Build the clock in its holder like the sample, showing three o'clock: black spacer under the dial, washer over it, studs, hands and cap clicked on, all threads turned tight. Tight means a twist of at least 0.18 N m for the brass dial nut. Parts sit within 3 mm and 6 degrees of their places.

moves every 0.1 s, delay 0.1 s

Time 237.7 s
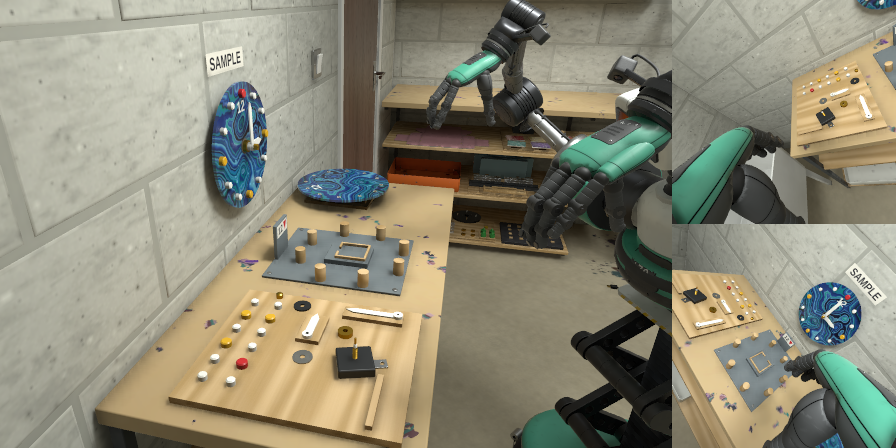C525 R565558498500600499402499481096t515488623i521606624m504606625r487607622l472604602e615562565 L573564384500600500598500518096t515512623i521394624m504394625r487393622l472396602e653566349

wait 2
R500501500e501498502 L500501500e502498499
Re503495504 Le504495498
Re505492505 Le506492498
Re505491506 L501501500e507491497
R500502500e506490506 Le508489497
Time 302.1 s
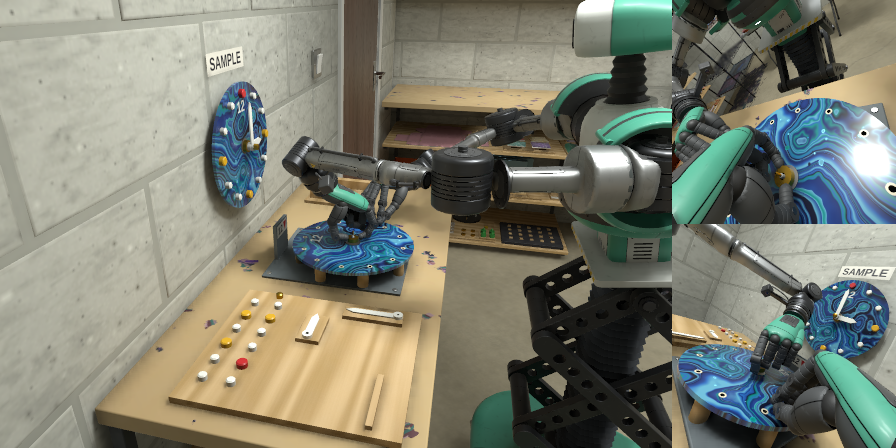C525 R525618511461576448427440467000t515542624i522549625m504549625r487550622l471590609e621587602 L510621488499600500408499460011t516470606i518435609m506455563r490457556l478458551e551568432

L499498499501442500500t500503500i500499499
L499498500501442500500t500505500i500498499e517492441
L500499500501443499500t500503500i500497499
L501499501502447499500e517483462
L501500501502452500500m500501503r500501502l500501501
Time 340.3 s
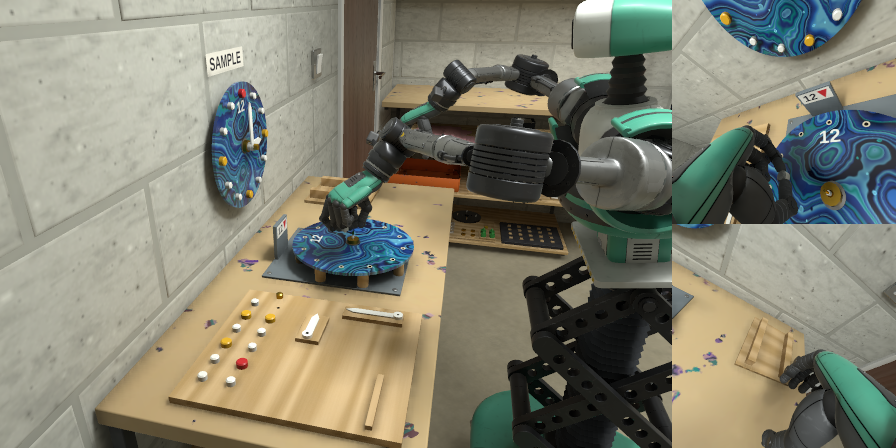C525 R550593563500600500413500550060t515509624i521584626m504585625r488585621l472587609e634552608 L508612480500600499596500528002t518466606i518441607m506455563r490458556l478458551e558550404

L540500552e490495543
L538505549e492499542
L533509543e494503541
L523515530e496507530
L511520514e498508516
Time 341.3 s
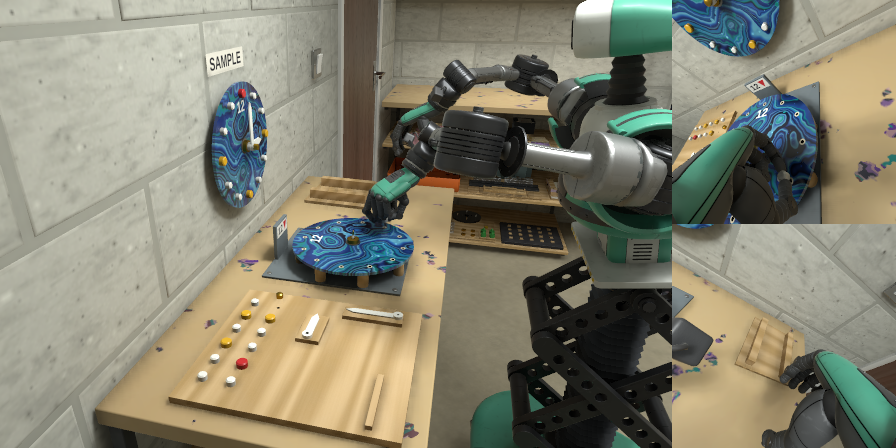C525 R550593562500600500413500550060t515509624i521584626m504585625r488585621l472587609e634552608 L529620507500600500596500528002t518466606i518441607m506455563r490457556l478458551e552552430

hold
hold
L500504498498500505500
L500508497496500509500
L501510498496500508500
L501508499
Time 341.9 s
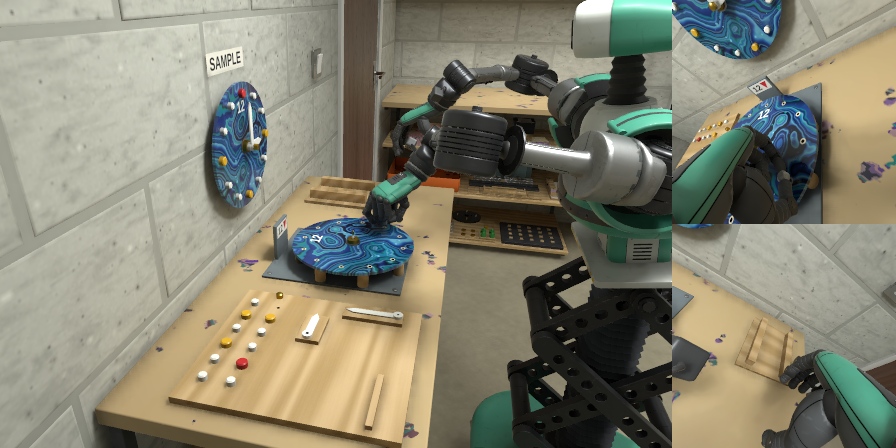C525 R550593563500600500413501550060t515509624i521584626m504585625r488585621l472587609e634552609 L529622506494600497596507527002t518466606i518441607m506455563r490457556l478458551e552552432

L501506499
L500505499500500499500
hold
Lt500498501i500502500
Lt500498501
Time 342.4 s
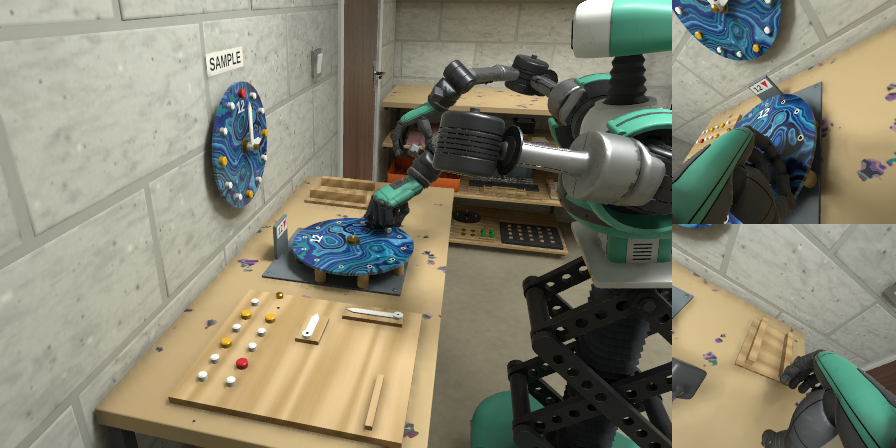C525 R550593563500600500413501550060t515509624i521584626m504585625r488585621l472587609e634552608 L529624506491599495596510527000t518461603i519446605m506455563r490457556l478458551e552553433

Li500502500
L500499500t500498500i500503500
L500494500t500498499
L500491500t500497499i500503499
Lt500500501i500501500m500499499
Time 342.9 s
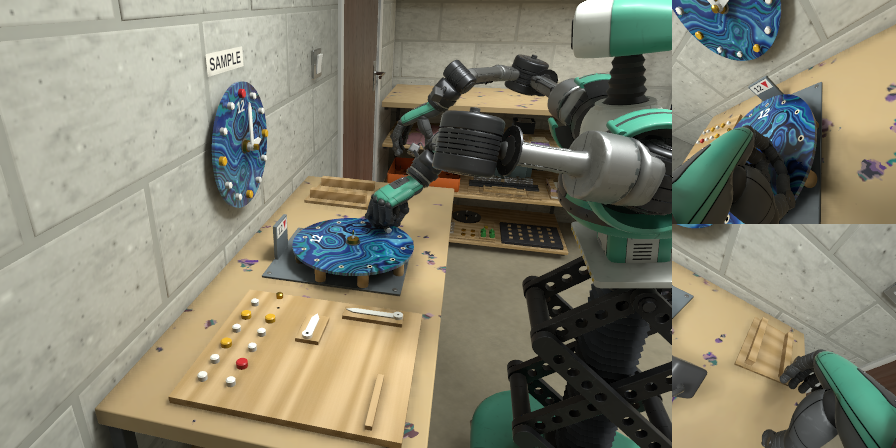C525 R550593563500600500413501550060t515509624i521584626m504585625r488585621l472587609e634552609 L529623506491599495596510527000t518459604i519447607m506455563r490457556l478458551e552553433

L501498501m500500502r500500502l501501501
Lm500501503r500501503l501502502
Lt500499500m500501504r500501503l501502503
Lt500497499i500503499m500500502l500500501
L500496500501500499500t500499499i500501499m500500502r500500502l500500502
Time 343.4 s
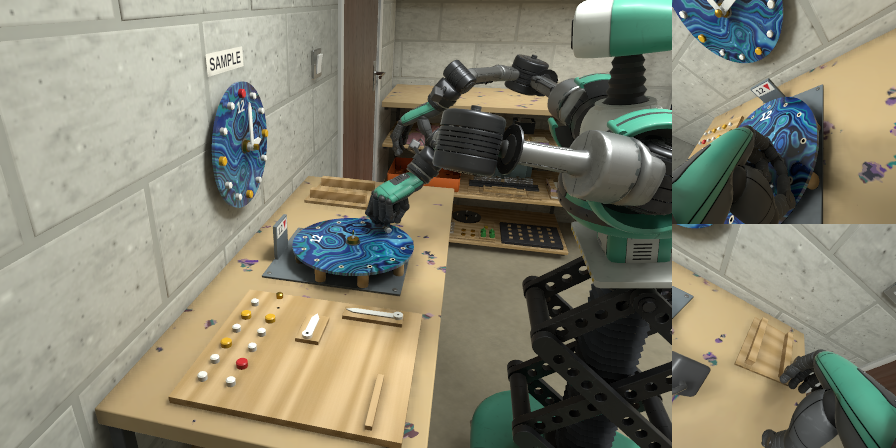C525 R550593563500600500413501550060t515509624i521584626m504585625r488585621l472587609e634552608 L529622506491599495596510527000t518460606i519447607m506456565r490458559l479460553e552552433

L500490500502500497500t500506500i499494500m500500502l501501504
L500490500502500495500t500512502i499487500m500502505r500500502l500500503
L500495500503500493500t500512502i499487501m500502505r500502504l500500503
L499499500503500494500i499492501r500502504l500500502
Lm500499503
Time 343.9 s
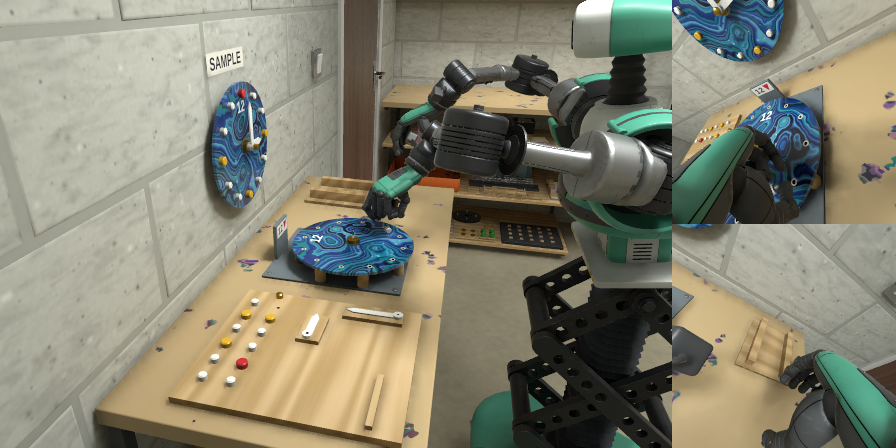C525 R550593563500600500413500550060t515509624i521584626m504585625r488585621l472587609e634552608 L529619506498600499596503528008t517470607i518436607m507458571r490459562l478460557e552551430

Lr500500502l500500501
hold
hold
L501499492507500502500t500499500i500501500l501501501
L502498485515500505500
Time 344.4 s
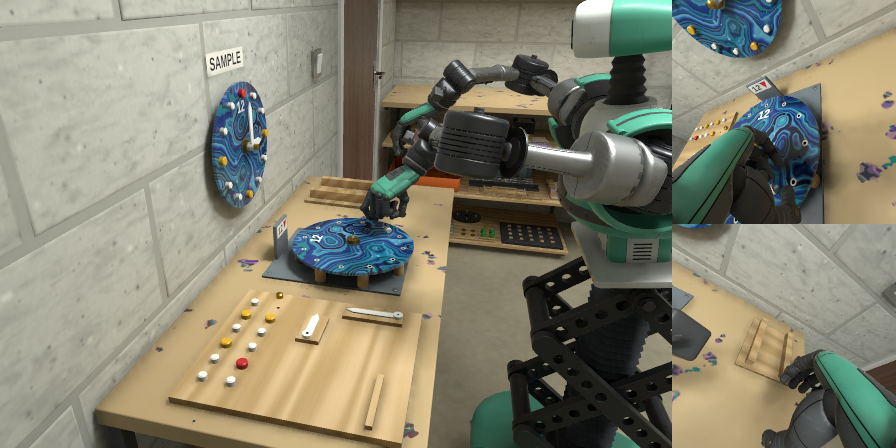C525 R550593563500600500413501550060t515509624i521584626m504585625r488585621l472587609e634552608 L529619506500600501596500527013t518473607i517433608m507457574r490460566l478460559e552552429

L503498480520501506500
L503500481520501506500e509507452
L503506488513500503500
L502511496
L500512500
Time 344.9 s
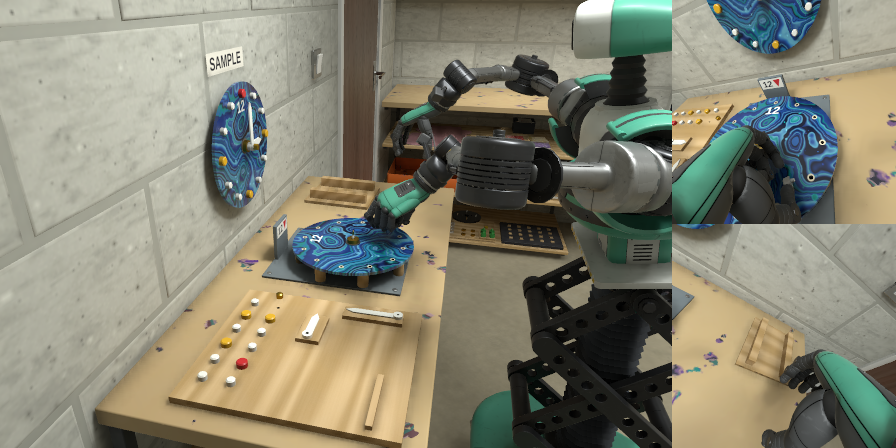C525 R550593562500600500413500550060t515509624i521584626m504585625r488585621l472587609e634552609 L530620499492595529596500527011t518472607i517434608m507457574r490460566l479461560e555555409

L499509500
L500505500
hold
hold
hold
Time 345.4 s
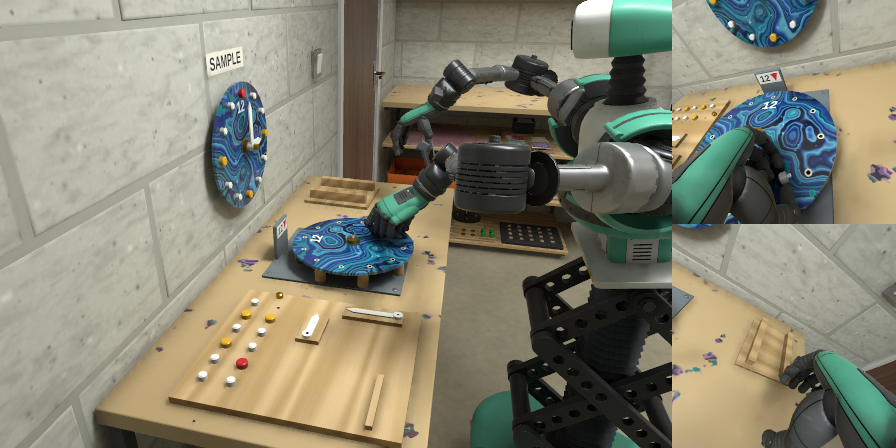C525 R550593563500600500413500550060t515509624i521584626m504585625r488585621l472587609e634552609 L530623499492595529596500527011t518472607i517434608m507457574r490460566l479461560e554557409

Lt500498500i500503500
Lt500496500i501505500
Lt500496499i501505500
Lt500497499i501505500
Li500505500
Lt500498500i500505500
Lt500501500i500501499
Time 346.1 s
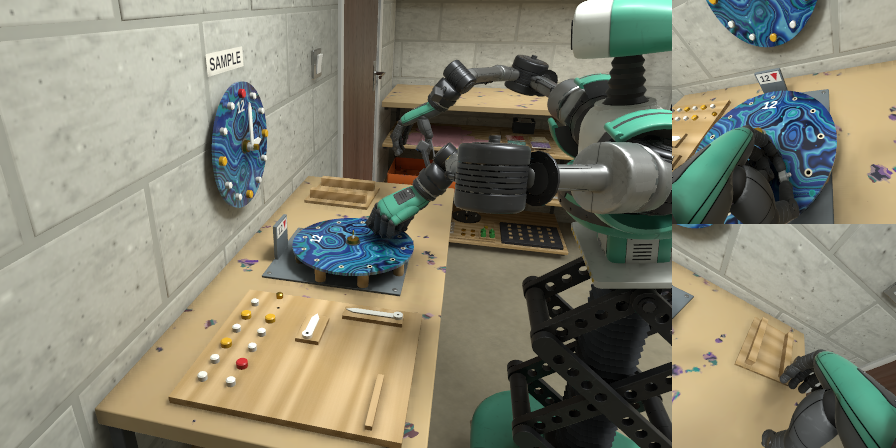C525 R550593563500600500413501550060t515509624i521584626m504585625r488585621l472587609e634552608 L530623499492595529596500527003t518467606i518441608m507457574r490460566l479461560e554557409

Lt501498498i501503497m500500498r500499498l500500498
L500499500t501497497m500500497r500500497l501500497
L500495500t500495498i500504498m500500497r500500497
L500490500499500500500m500500497r500500497l501499497
L500490500492500498500i501505499m500500497r500500497
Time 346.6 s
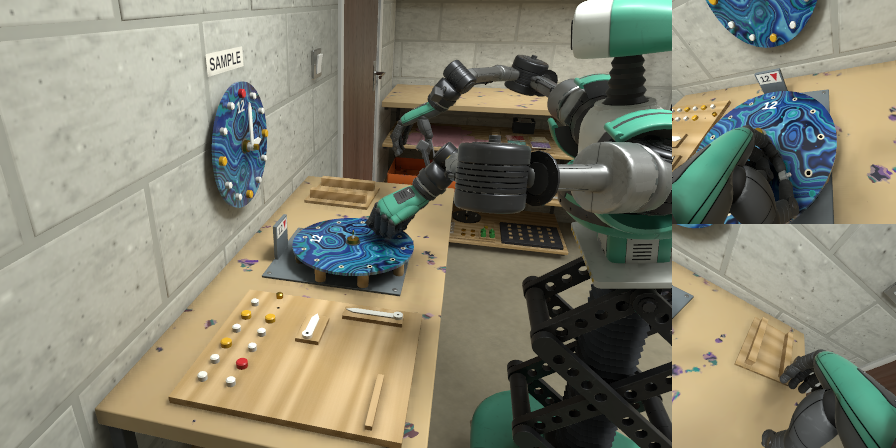C525 R550593563500600500413501550060t515509624i521584626m504585625r488585621l472587609e634552609 L530622499492595529596500527002t518466605i518442607m507457571r490460563l479461557e554557409

L500492501483500496500m500500497r500500497l500500498
L500496503473500493500m500500497r500500497l500500498e494482545
L499499504465499490500
L500500504464499489500m500500497r500499497l500499498
L501503503467500490500e504489558
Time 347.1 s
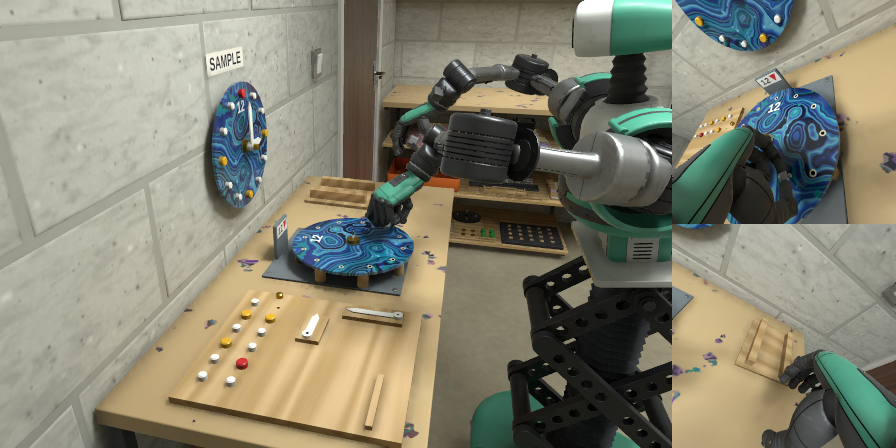C525 R550593563500600500413500550060t515509624i521584626m504585625r488585621l472587609e634551608 L530619498502600493596500528002t518466606i519443608m507457566r490460559l479460553e552550426

L501503501477500493500
L500503500487500497500m500499498r500499499l500499499
L501503499495500499500
hold
L500500500m500499500r499499499
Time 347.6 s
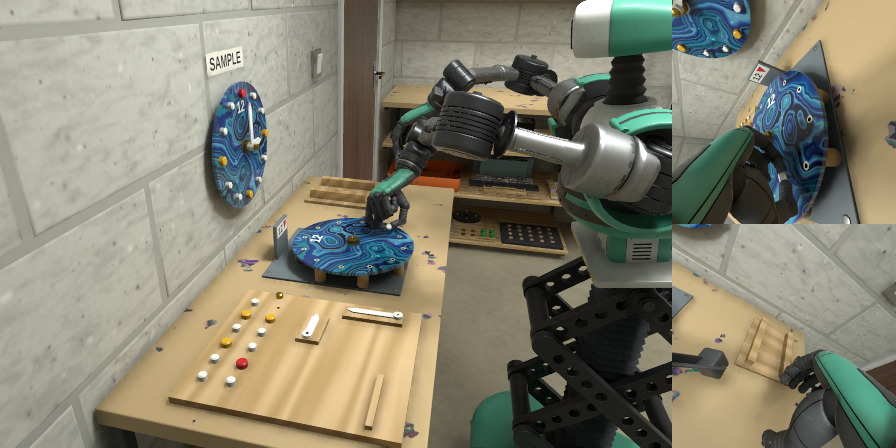C525 R550593563500600500413501550060t515509624i521584626m504585625r488585621l472587609e634552608 L531621498512590457596500528002t518466606i519443608m507456563r490458557l478459551e554549445

hold
L500500500500500500500
L500500500
hold
L500501500
L500503500
L500503500
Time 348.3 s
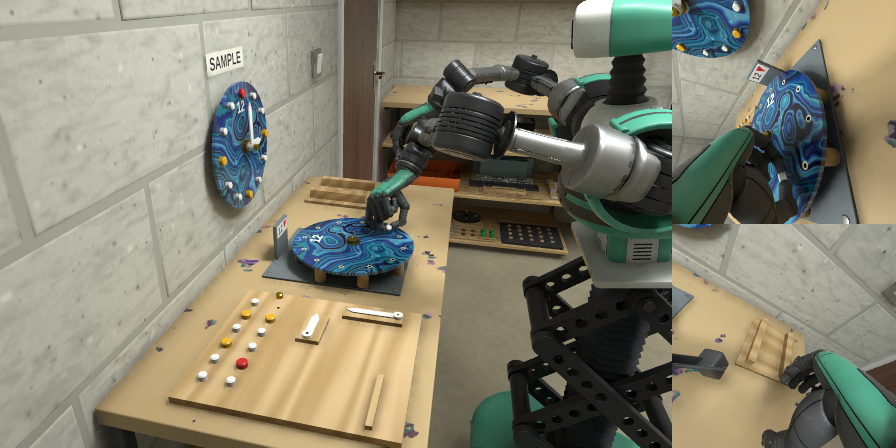C525 R550593563500600500413501550060t515509624i521584626m504585625r488585621l472587609e634552608 L531621498512590457596500528003t518466606i519443608m507455563r490458556l478458551e554549445

L500503500
hold
hold
hold
Lt500498499i500502499
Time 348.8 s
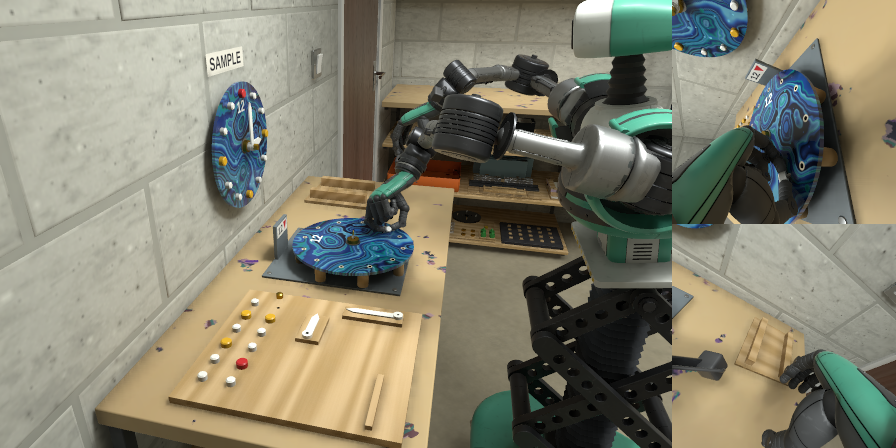C525 R550593563500600500413500550060t515509624i521584626m504585625r488585621l472587609e634552608 L531622498512590457596500528003t517466606i519443608m507455563r490458556l478458551e554550445

Lt499500500i500501500
Lt500501500i500499500
Lt500502500i500499500
Lt501503500i500498500
Lt500503500i500497499
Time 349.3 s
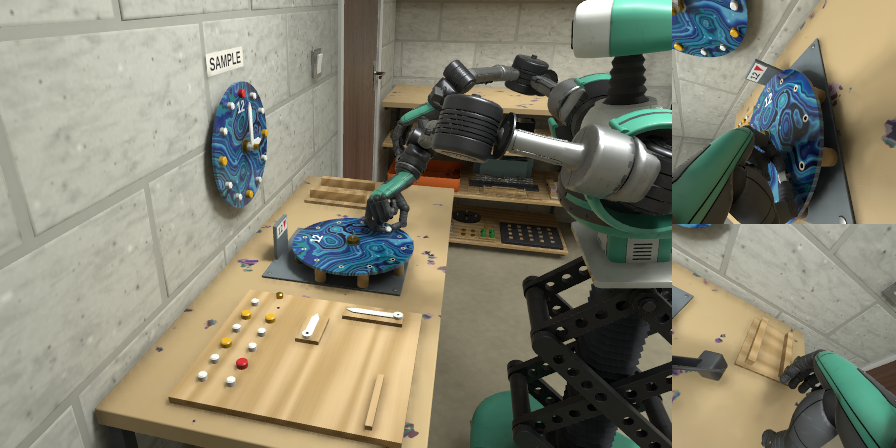C525 R550593563500600500413501550060t515509624i521584626m504585625r488585621l472587609e634552608 L531622498512590457596500528005t517468606i518441609m507455563r490458556l478458551e554550445

Lt500506500i499493499m500501504r500500503l500501501
Lt500503500m500500506r500501504l501502505
Lt500501500i499497500m500500506r500502507l500501504
Lt500499500m500500506l500501502
Lm500501505r500499503l500500502
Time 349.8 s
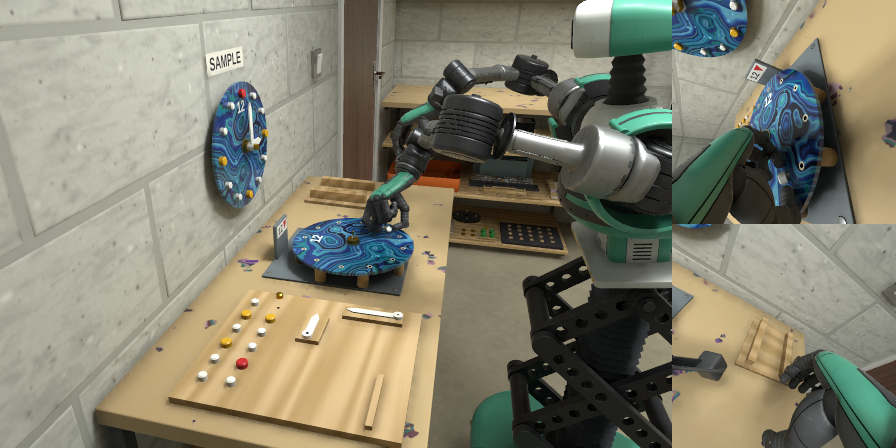C525 R550593563500600500413501550060t515509624i521584626m504585625r488585621l472587609e634552608 L531622498512590457596500528013t517473606i517434608m507455569r490460562l478460555e554550445

Lr500500502
L500500499504500501500r500500502
L500499499510501503500l501500502e499493485
L500499498519502506500r500500501
L500499497529503508500r500500501
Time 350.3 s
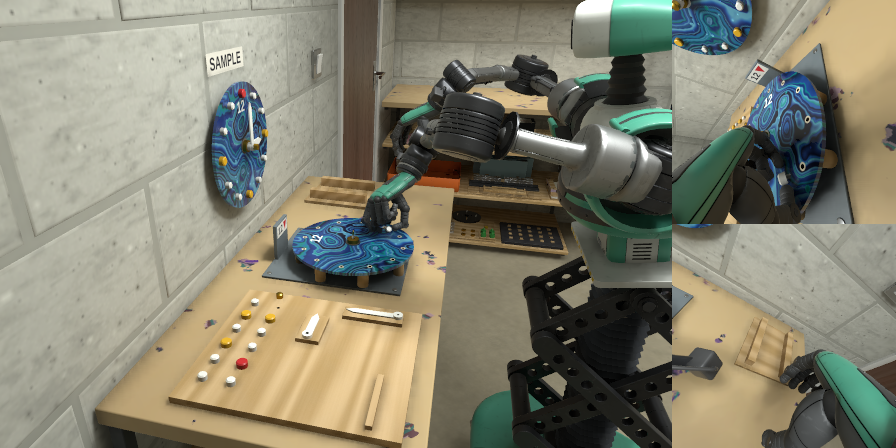C525 R550593563500600500413501550060t515509624i521584626m504585625r488585621l472587609e634552608 L530622498509594466596500527012t517472606i517434608m507456573r490459565l478460558e553549442

L500499497535503509500m499500501l500500501
L500500497536503509500
L501501498531503507500l500501501
L501501498522502505500e507510463
L501501499513501503500
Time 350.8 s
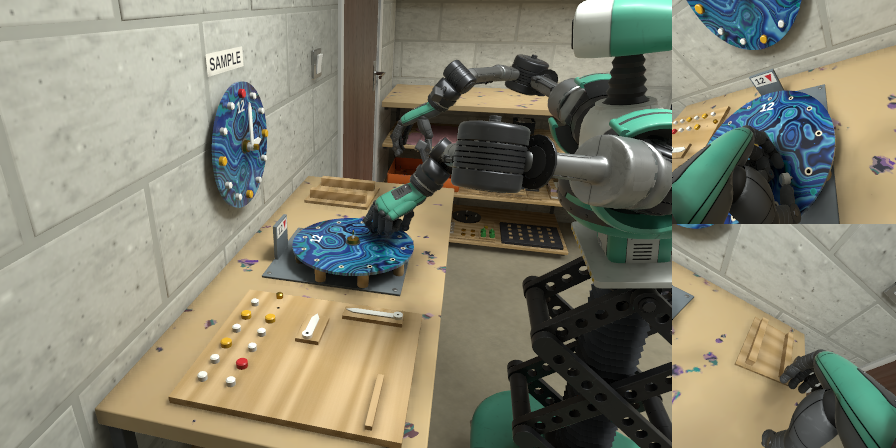C525 R550593562500600500413501550060t515509624i521584626m504585625r488585621l472587609e634552608 L530623499495597523598500522012t517472606i517434608m506457574r490460566l478461559e554551413

Ll501500500
hold
hold
L500499501
hold
L501499501
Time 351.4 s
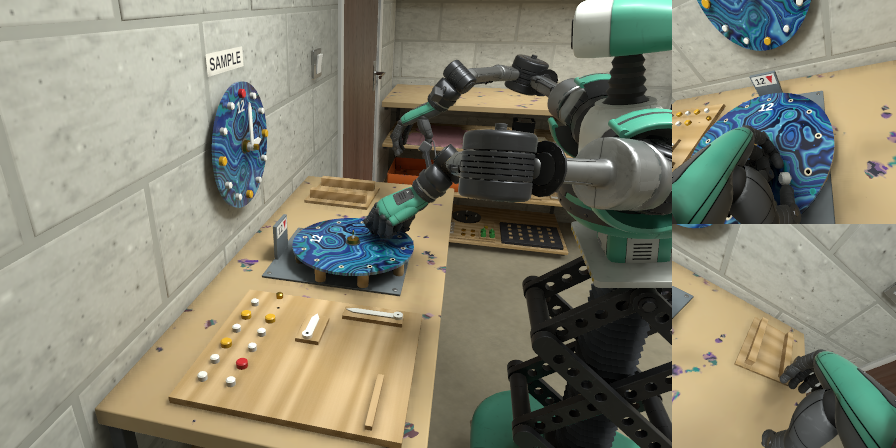C525 R550593563500600500413501550060t515509624i521584626m504585625r488585621l472587609e634552608 L530623499493595531598500521012t517472606i517434608m506457574r490460566l479461560e555553408

hold
hold
hold
Lt500495500i500505500
hold
Li500505500
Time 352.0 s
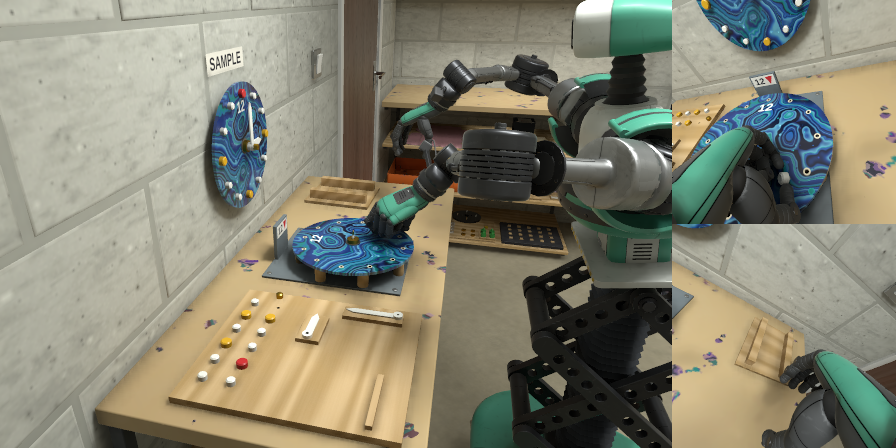C525 R550593563500600500413501550060t515509624i521584626m504585625r488585621l472587609e634552608 L530623500493595530598500521008t517470606i518436608m506457574r490460566l479461560e555553408

Li501505500
Lt500499500i501505500
Lt500498500i501506500
Lt500501500i500501499
L500500500t501498498i500503497m500500498r500500498l500500498
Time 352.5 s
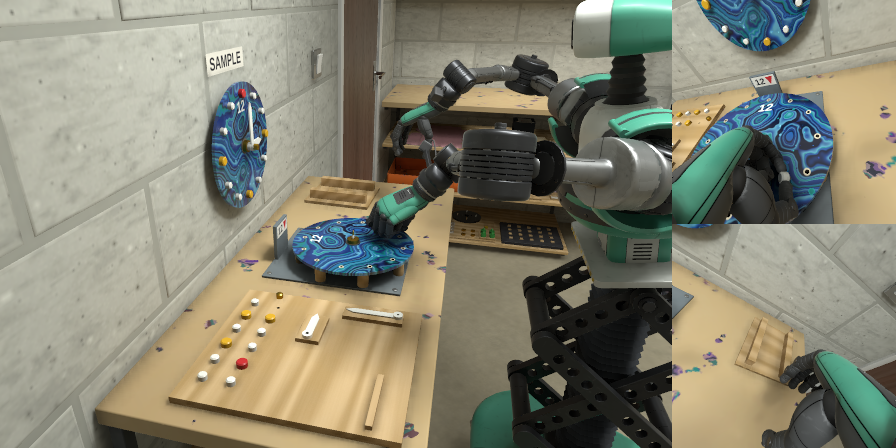C525 R550593563500600500413501550060t515509624i521584626m504585625r488585621l472587609e634552608 L530622500493595530598500521003t517467607i519442609m506457574r490460566l479461560e555553408

Lt501496497m501500497r500500497
Lt501495498i501504498m501500497r500500497l501500497
L500497500m500500497r500500497
L500492500m500500497r500500497l501499497
L500490502497500499500m500500497r500500497
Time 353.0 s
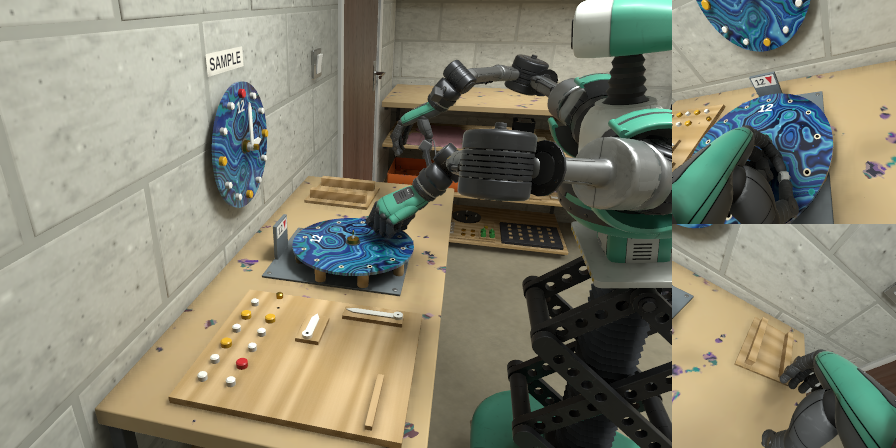C525 R550593563500600500413501550060t515509624i521584626m504585625r488585621l472587609e634552608 L530622500493595530598500521002t518466606i519442608m506456570r490460562l479461556e555553408

L499491505489499497500i500505498m500500497r500500497l500500498
L498494510479498495500m500500497r500499497l500500498
L498497513469497493500e493485562
L498499514464497491500t500496498m500500497r500499498l500499498e498487573
L499500514464497490500
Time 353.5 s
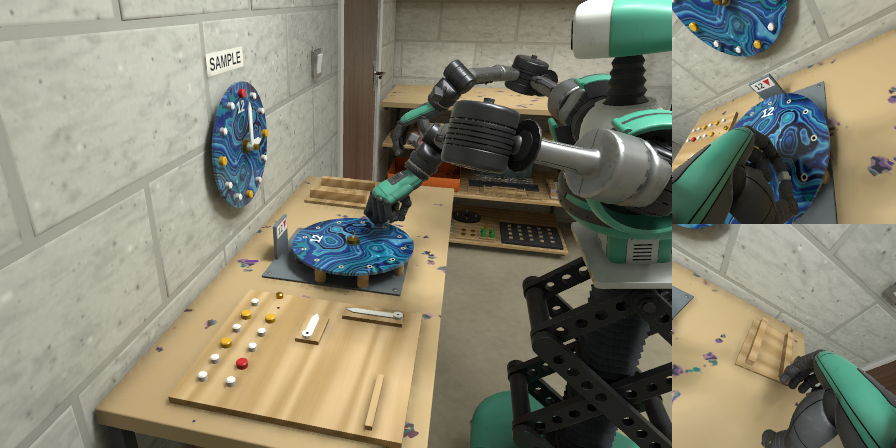C525 R550593562500600500413501550060t515509624i521584626m504585625r488585621l472587609e634552608 L529619502501600496597500525002t518466606i518442608m507456566r490459558l479460553e553547424

L500500512471497492500
L501504508481498495500m500499499r500499499l500499499
L499503504490499498500
L499502501496500499500
hold
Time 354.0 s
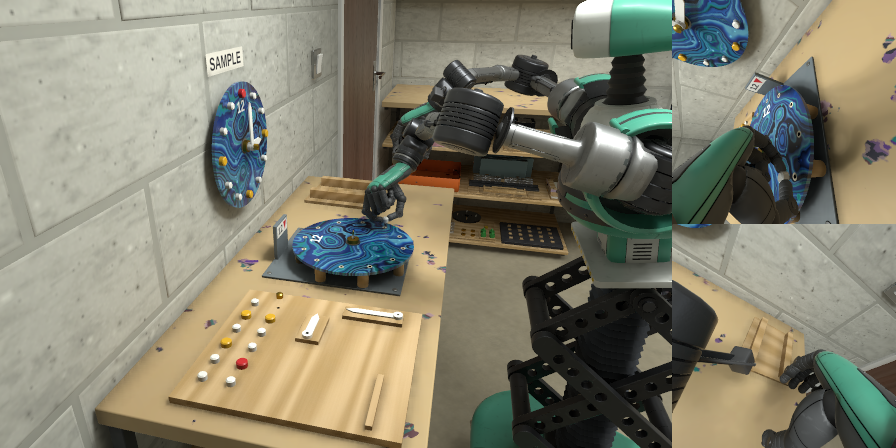C525 R550593563500600500413501550060t515509624i521584626m504585625r488585621l472587609e634552608 L529619506512590459596500528003t518466606i518442608m507455563r490458556l478459551e555549451

L500500500
hold
hold
L499502499
L499505498
L499508499
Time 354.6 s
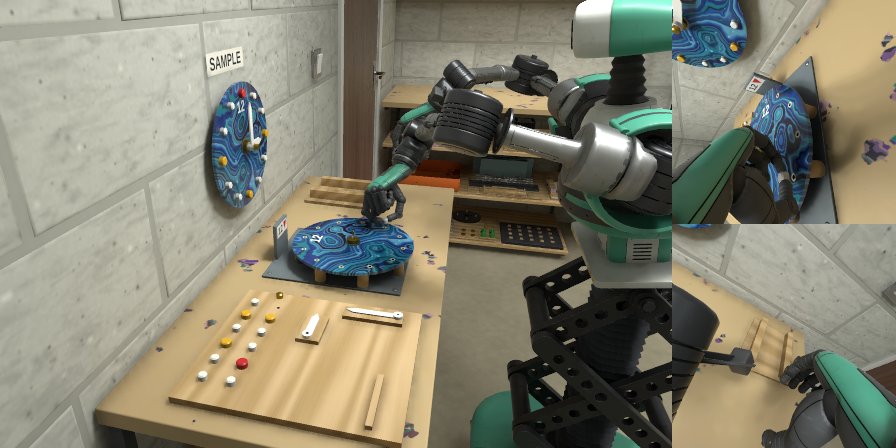C525 R550593563500600500413501550060t515509624i521584626m504585625r488585621l472587609e634552608 L529620505512590458596500528003t518466606i518442608m507455563r490458556l478458551e555549452

L500507500
L500504500
hold
hold
hold
Lt500498499i501502499
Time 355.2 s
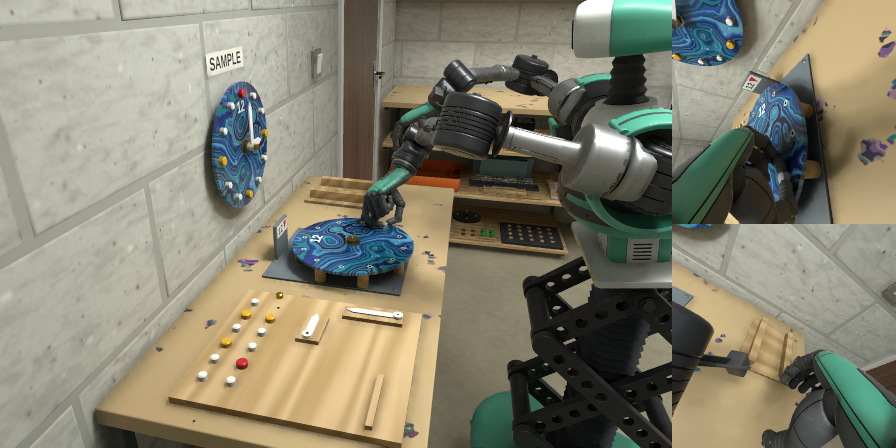C525 R550593563500600500413500550060t515509624i521584626m504585625r488585621l472587609e634552608 L529622505512590459596500528003t518466606i518442608m507455563r490458556l478458551e555550452

Lt500499500i500501500
Lt500501500i500499500
Lt500502500i500498500
Lt500503500i500497500
Lt500504500i499497500
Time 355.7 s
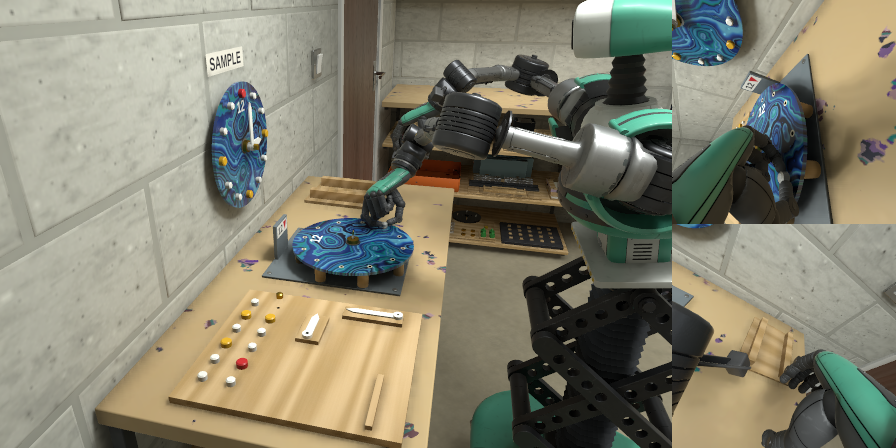C525 R550593563500600500413501550060t515509624i521584626m504585625r488585621l472587609e634552609 L529623505512590459596500528004t518467606i518441607m507455563r490458556l478458551e555550452

Lt500505501i499495501
Lt500504500i499495501
hold
Li499497501
L499496499t500498500
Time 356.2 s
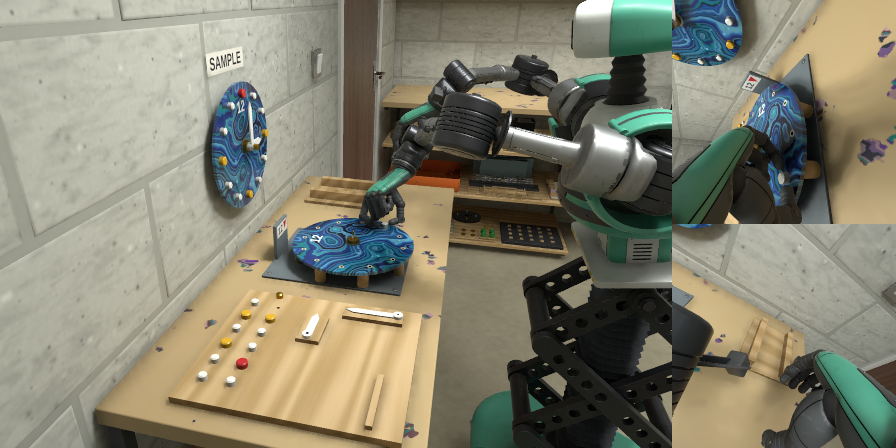C525 R550593563500600500413500550060t515509624i521584626m504585625r488585621l472587609e634552609 L529623505512590459596500528012t518473606i518437607m507455563r490458556l478458551e555550452

L499488499
L499483500m500501503r500501502l500501501
L499483500501500501500i500501500m500500506r500501504l501503503
L497490499509500503500m500501507l501502505e498491483
L492499497522500506500m500500506r500501506e494493463
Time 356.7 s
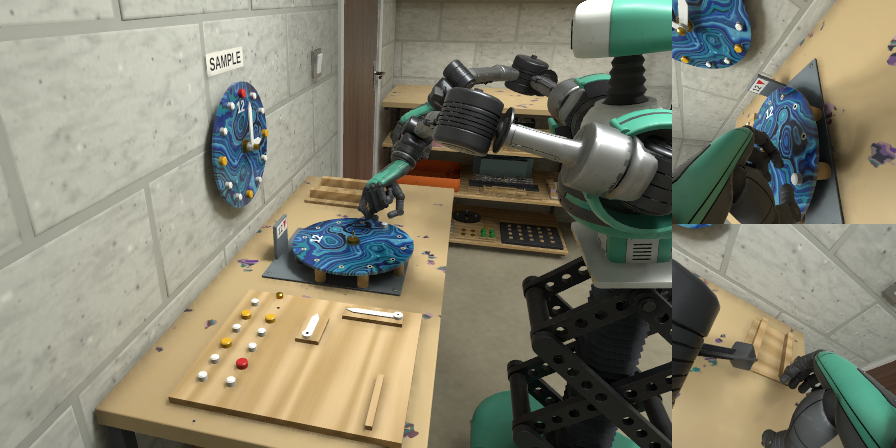C525 R550593563500600500413501550060t515509624i521584626m504585625r488585621l472587609e634552608 L528617505512590459596500528011t518471606i517435608m507456566r490459558l478460552e555548450

L490507496528500508500m500500505l500500502e493498453
L491509496527500508500r500500504l500500502
L496513497519500505500r500500502
L500513500509500502500l500500502
L503514501r500500501
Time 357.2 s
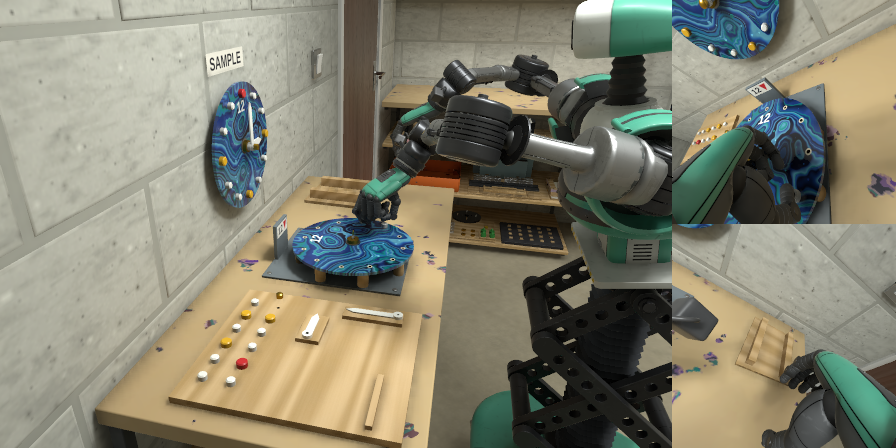C525 R550593562500600500413501550060t515509624i521584626m504585625r488585621l472587609e634552608 L524620505501600498596500528010t518471606i517435608m507456574r490460565l479461557e553548431

L505517500t500501502l500500502
L504518499t501502504
L502516498t501505507
L500515498t502507509
Lt502509510
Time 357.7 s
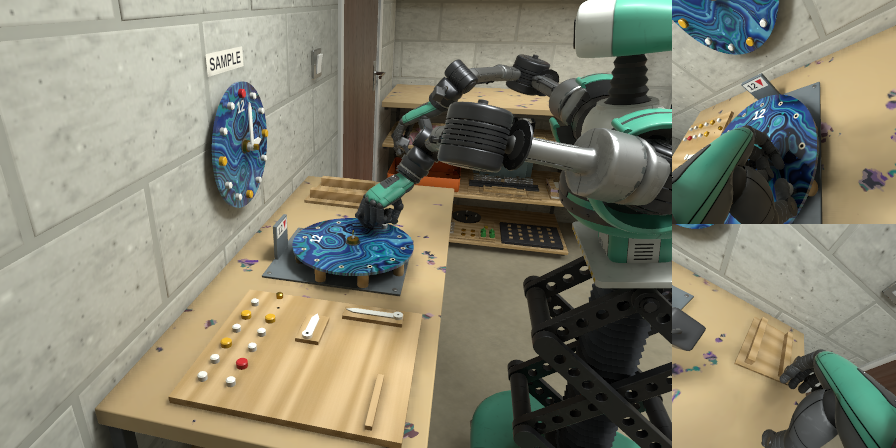C525 R551593563500600500413500550060t515509624i521584626m504585625r488585621l472587609e634552609 L526623506500600502596500528005t517465600i517435608m507456574r490460566l478461559e552549430

Lt502510511
L500509498t502512511
L500499498t502513512
L499487496t502514511e502491495
L497475492t501514508e504485491
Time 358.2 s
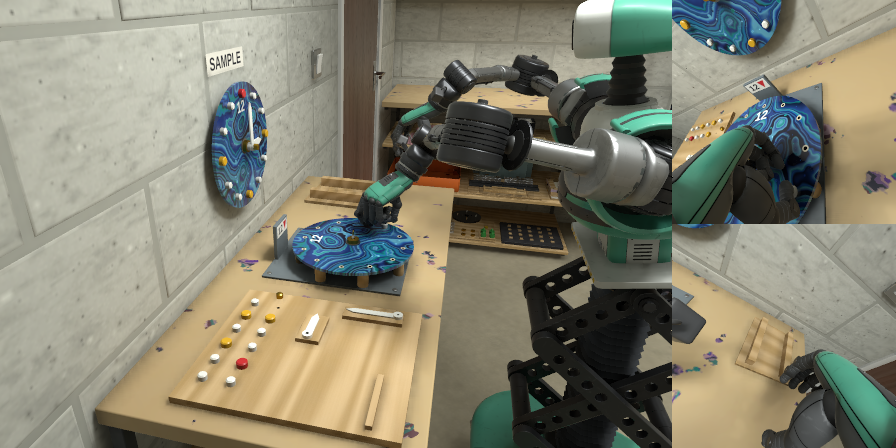C525 R550593562500600500413501550060t515509624i521584626m504585625r488585621l472587609e634552608 L525621505501600501596499528009t518470608i517435608m507456574r490460566l478461559e552549430

L488473480499499501500t500506501e505486479
L475484463t499495495e506492465
L466498450500498500500t499492494
L463502446500498500500t499493496
L463502446500498500500
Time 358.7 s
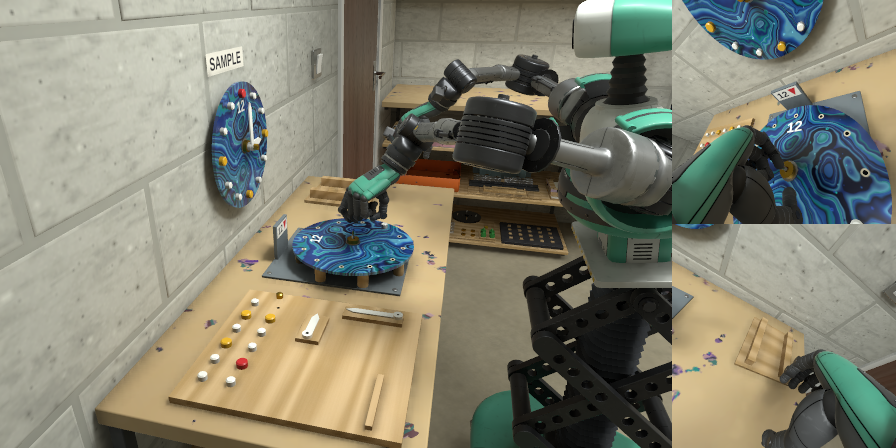C525 R550593563500600500413500550060t515509624i521584626m504585625r488585621l472587609e634552609 L514613488500600501595499530013t518474608i517435608m507456574r490460566l478461559e555545416

L464501447499498500500e511504464
L464501447499498500500e513503468
L464501447500498501500e513505471
L464501447500498501500e512508475
L464501447e510507480
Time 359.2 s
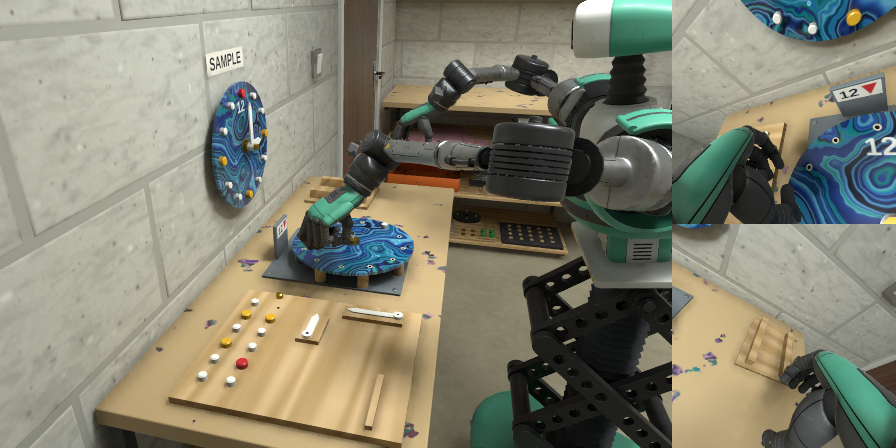C525 R550593563500600500413501550060t515509624i521584626m504585625r488585621l472587609e634552609 L495614460500600501594500533011t518471607i517435608m507456574r490460566l478461559e561548397

L464501447500498500500
L464501447500498500500
L466507450499498500500
L471518457e500510497
L480528471500499501500e497510501
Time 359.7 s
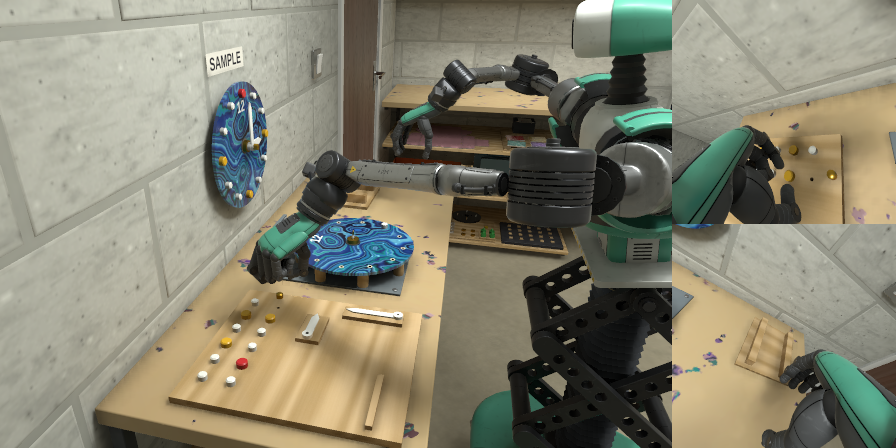C525 R550593563500600500413500550060t515509624i521584626m504585625r488585621l472587609e634552608 L476616433501600500593499536011t518471607i517435608m507456574r490460566l478461559e565553389

L490534487e496511503
L498531498e496509504
L501522501
L501512501
hold
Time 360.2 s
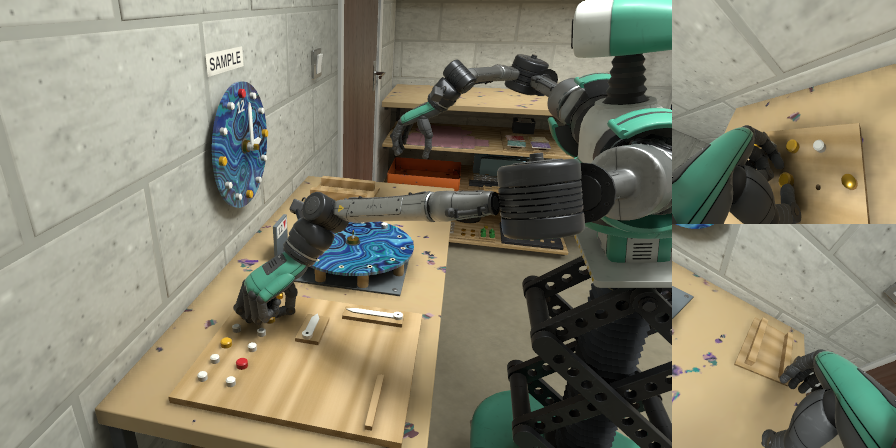C525 R550593563500600500413500550060t515509624i521584626m504585625r488585621l472587609e634552608 L472630427500600500593500536011t518471607i517435608m507456574r490460566l478461559e564557390

Li500499500
L500501500t499501499i500502499
Lt500498498i501504498m500500498r500500498l501500498
Li501505499m500500497r500500497
L501499500t500497499m500500497l501499497
Lt500498500m500500497r500500497
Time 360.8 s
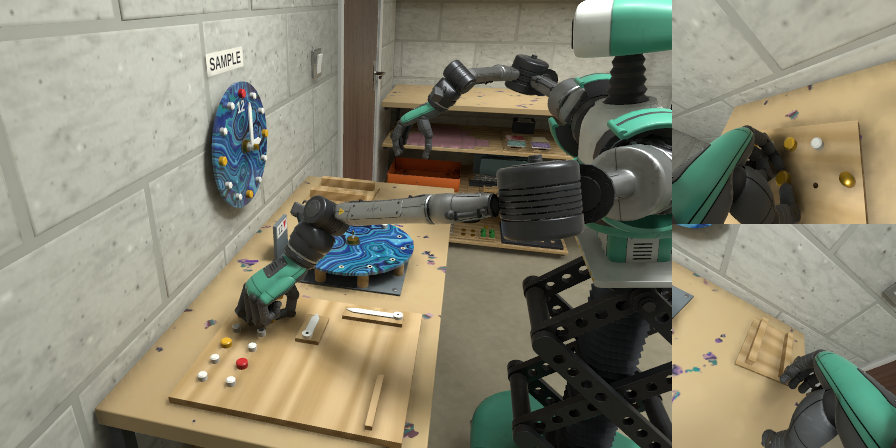C525 R550593563500600500413501550060t515509624i521584626m504585625r488585621l472587609e634552608 L472631427500600500593500536008t518470605i518439606m507456572r491460564l479461558e564558390

Lt500501501i500499501m500500497r500500497l500500498
L500499501m500500499r499499499l500500499
Lm500500502r499500501l500500501
Li499498500r500500502l500500502
Lt500498499i500502499
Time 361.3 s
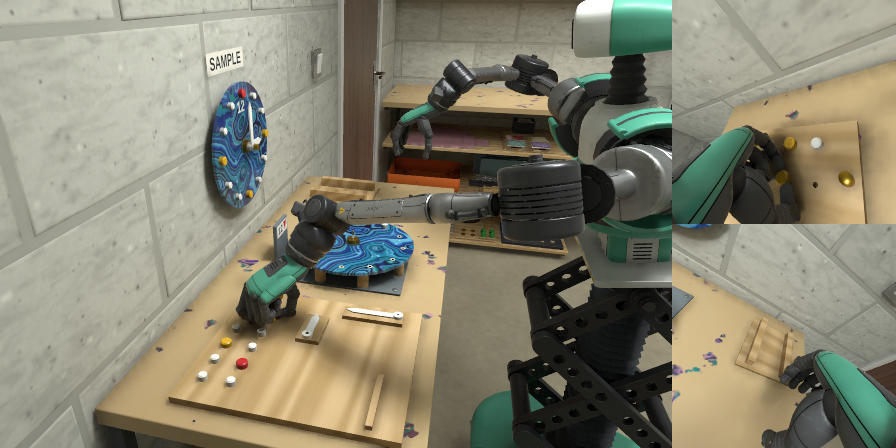C525 R550593563500600500413501550060t515509624i521584626m504585625r488585621l472587609e634552608 L472631427500600500593500536008t518471606i518439607m507456569r490459562l479460556e564558390

Lt500497499i500503499m500500499r500499499l500500499
Lt500496501i500504501m500500504r500500503l500501503
Lt500499500i500500501
Lt500497499i500502499m500500501r500500501l500500501
Lt501495497i501504497m500500497r500500497l501500497
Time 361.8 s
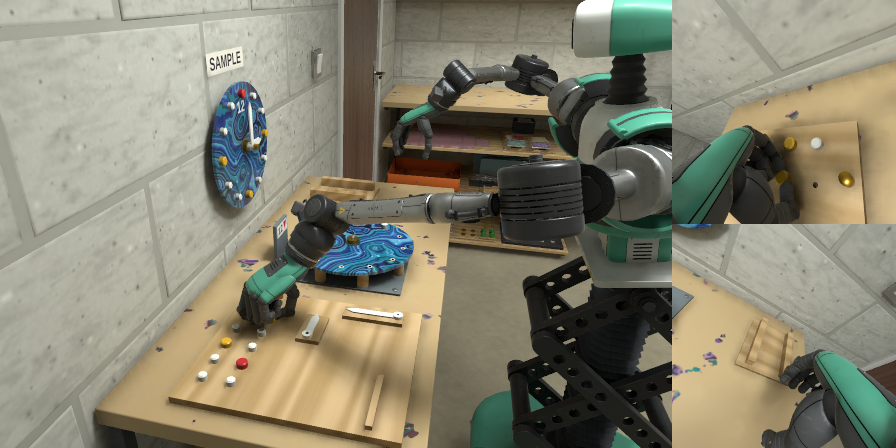C525 R550593563500600500413500550060t515509624i521584626m504585625r488585621l472587609e634552608 L472631427500600500593500536006t517469607i518440608m507457573r490460565l479461559e564558390

L500497499l501499497
L500492499t501495498i501505498m500500497r500500497l501499497
L500483500t500496498m500500497r500500497l501499498
L500472500t500495498m500500497l500500498
L503463507t499497499i500504499m500500497r500500497l500500498
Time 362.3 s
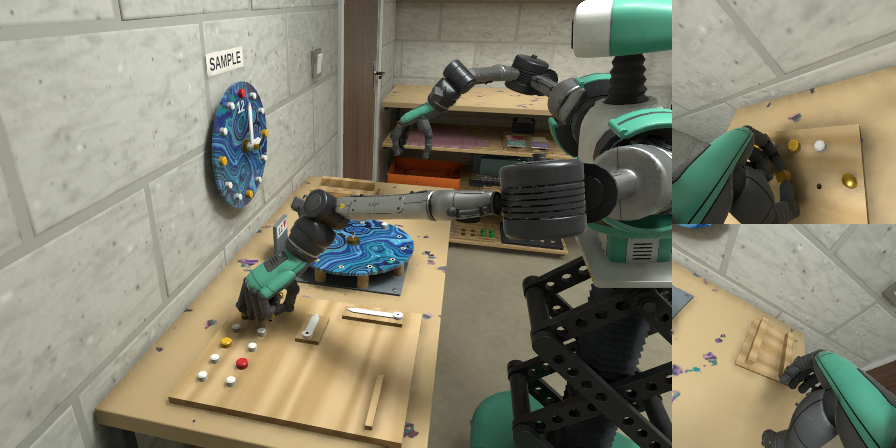C525 R550593563500600500413501550060t515509624i521584626m504585625r488585621l472587609e634552608 L472627427500600500593500536005t518468606i518439607m507456569r490459561l479460555e564557389

L510458519t499498499i500503499m500500497r500499498
L518466533m500499499l500499499e499484505
L524483546t500498499r499499500l500499500e494485512
L527496554i501504498
L528500556t501497498
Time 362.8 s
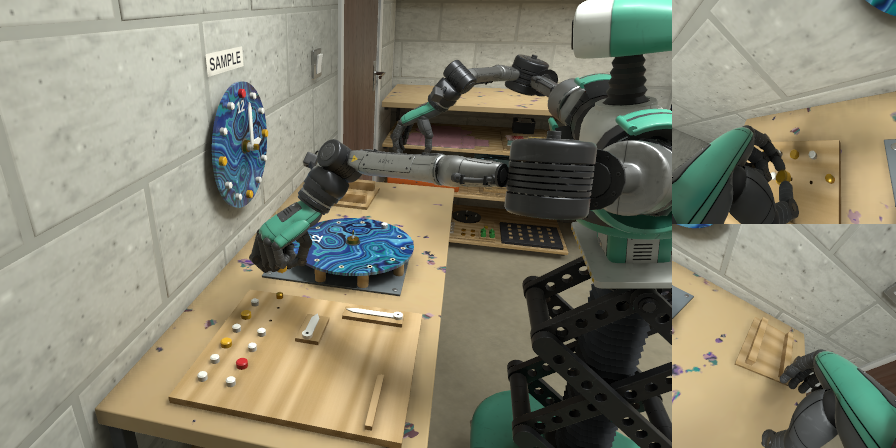C525 R550593562500600500413501550060t515509624i521584626m504585625r488585621l472587609e634552608 L479611440500600500593500536006t517468606i518439608m507456566r490459559l479459553e565550390

L529501556i501505498m500500499r500499499l500500499
L529501556t501496498m500500498r500499498e487492529
L530501556t500495498i501506497m500500498l500499498e487491533
L529500557m500500498r500499498e488493536
L529501557e488498540
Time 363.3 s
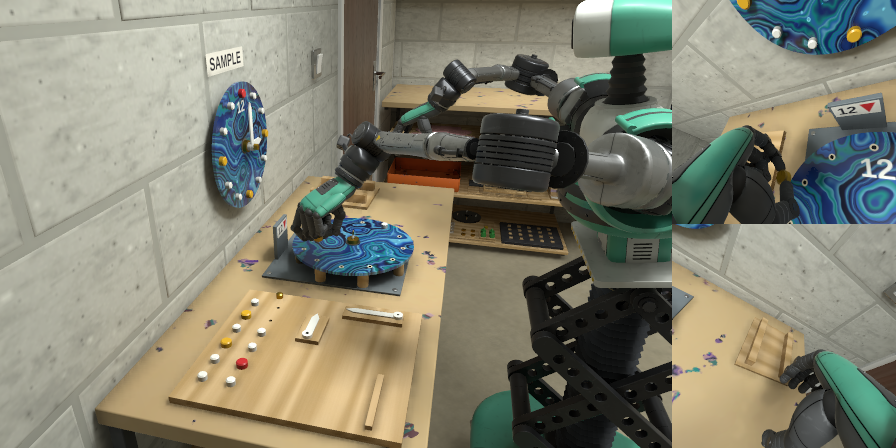C525 R550593562500600500413500550060t515509624i521584626m504585625r488585621l472587609e634552608 L494611470500600500593500536006t518468606i518439608m507455564r490458557l478459552e558546404

L529500556e490498542
L529501555e493497543
L529501555e495500545
L527504551e497503546
L523510544e499506541
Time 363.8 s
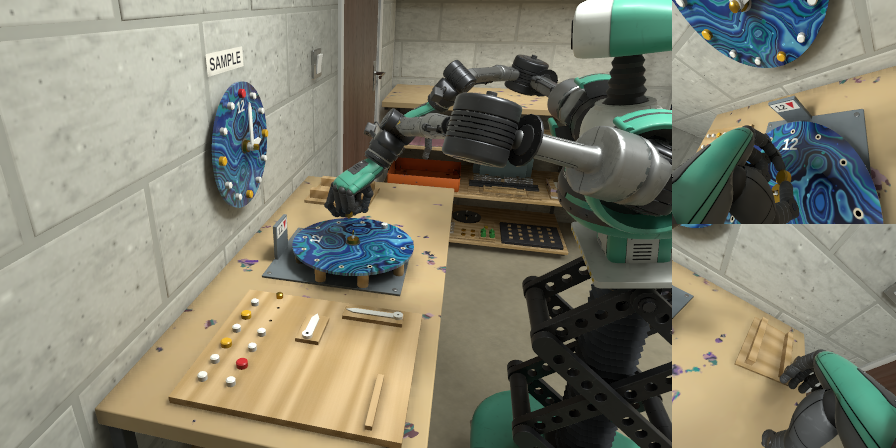C525 R550593563500600500413501550060t515509624i521584626m504585625r488585621l472587609e634552608 L510612500500600500593500536006t518468606i518439608m507455563r490457556l478458551e553545427

L515515530e500508528
L507518513e499510514
L502515502t500496498i501505498e499507503
L500509498t500498499i501503499
L499502499i500503499m500500502r500501502l501501501
